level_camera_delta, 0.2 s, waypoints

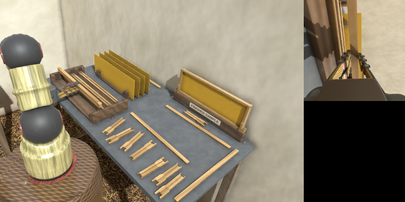R -376 802 1234, 74 0 67, 0 -100 0, 24. Base. Camera 895, 5 58 82, 100 -8 0

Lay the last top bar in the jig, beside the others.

R501503500500500500489
